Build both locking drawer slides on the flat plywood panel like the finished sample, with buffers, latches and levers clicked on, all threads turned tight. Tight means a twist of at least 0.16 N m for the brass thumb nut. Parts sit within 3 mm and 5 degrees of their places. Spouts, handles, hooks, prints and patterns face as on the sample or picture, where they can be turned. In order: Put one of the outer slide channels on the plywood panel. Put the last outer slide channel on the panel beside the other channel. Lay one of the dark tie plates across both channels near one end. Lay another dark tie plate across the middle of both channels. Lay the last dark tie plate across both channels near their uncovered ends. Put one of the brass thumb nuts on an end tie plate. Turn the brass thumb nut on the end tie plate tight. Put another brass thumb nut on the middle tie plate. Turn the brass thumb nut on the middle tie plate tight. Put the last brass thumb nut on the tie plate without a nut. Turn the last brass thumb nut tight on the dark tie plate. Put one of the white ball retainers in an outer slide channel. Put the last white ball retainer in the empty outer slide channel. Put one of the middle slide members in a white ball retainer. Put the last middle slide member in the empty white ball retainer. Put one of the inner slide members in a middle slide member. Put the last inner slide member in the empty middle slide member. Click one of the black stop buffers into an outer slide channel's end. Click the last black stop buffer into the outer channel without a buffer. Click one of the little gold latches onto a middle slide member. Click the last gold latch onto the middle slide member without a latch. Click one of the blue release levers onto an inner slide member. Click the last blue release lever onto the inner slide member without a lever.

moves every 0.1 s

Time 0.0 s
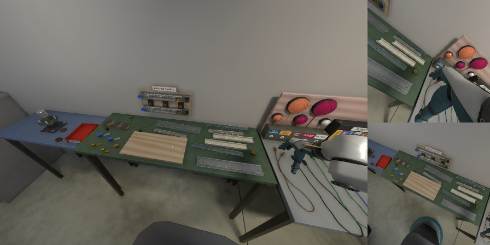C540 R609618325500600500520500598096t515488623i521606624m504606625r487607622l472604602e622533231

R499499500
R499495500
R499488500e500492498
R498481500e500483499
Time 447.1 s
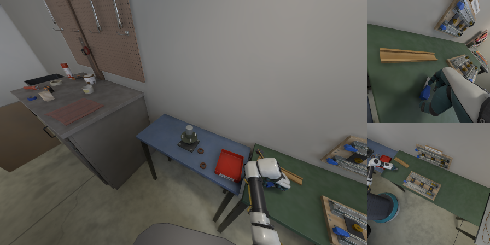C540 R615672323500600500600500504031t515515624i514578625m507543574r490540566l479539559e559637248

hold
Rt500505500
Rt500504500i500494500
R500499500t500504500i500494500
Rt500504500i500494500
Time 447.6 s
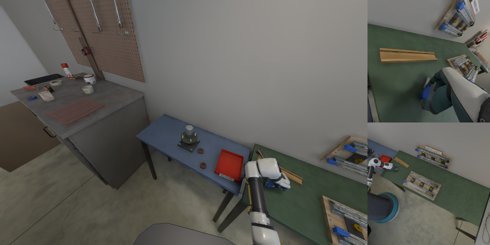C540 R615672323500600500600500504022t515520625i514571626m507543574r490540566l479539559e559637248

Rt501508498i502491498
Rt502525493i504475492m500500497r500501498l500500498
Rt504540484i507462482r500500497l501500497
Rt505543482i507460480m500500497
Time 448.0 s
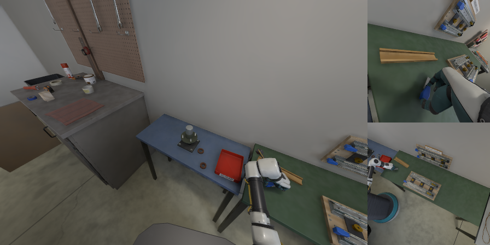C540 R615672323500600500600500504019t515522624i515569625m507543572r490541564l479539558e560637248

Rt505544481i508459479m500500497r500500497l501501497
R498497499m500500497r500500497
R498491499m500500497l500500498
R498483499i508458479m500500497r500500497l500500498
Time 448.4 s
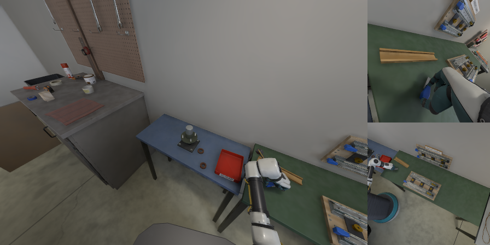C540 R615672323500600500600500504018t515523624i514569625m507543568r490540561l479540555e559637248

R499470500
R500462502500502500500m500500497r500501497l500501498
R503464510500509500500
R506473518500517500500
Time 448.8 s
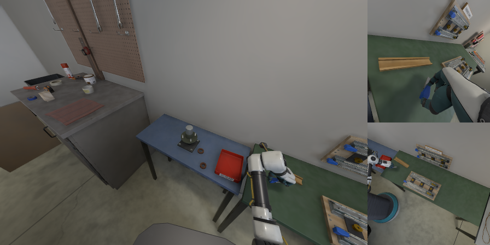C540 R615660324500600500600500500018t515523624i515569625m507544565r490541558l478540552e561635253

R509485526500524500500m500501498r500501498l500501499
R510493528499526500500
R508497523499521500500
R505497514500514499500m500501499r500502499
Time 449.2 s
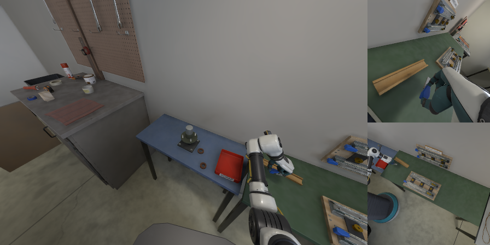C540 R619656334500600499595500469019t515523624i515569625m507545563r490542556l478541551e563625270

R502498506
hold
hold
R498498499500500500500
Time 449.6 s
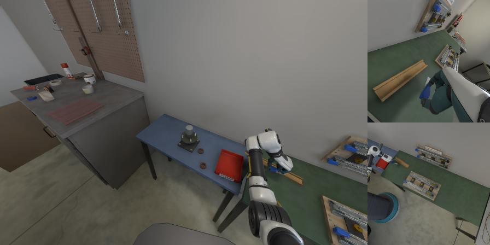C540 R620656336500600500593500463019t515523624i515569625m507545562r490543556l478541551e563623273

hold
hold
R499498499 B500497498
B499490493
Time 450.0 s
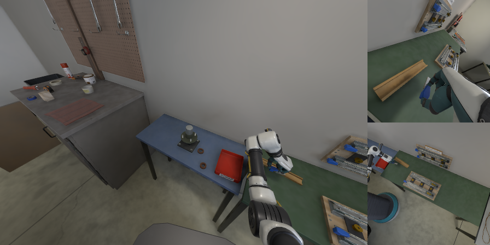C540 R620656336500600500593500463019t515523624i515569625m507545562r490543556l478541551e563623273

B498480486
B497470479
B496462473
B495457469
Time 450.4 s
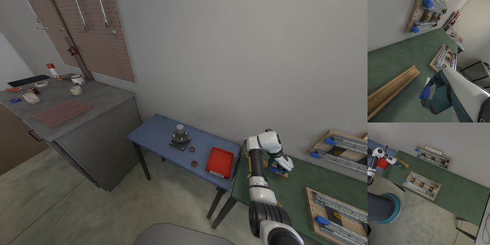C540 R621656335501600500593499463019t515523624i515569625m507545562r490543556l478541551e565623272

B494455468
B494456469
B495461472
B497469477
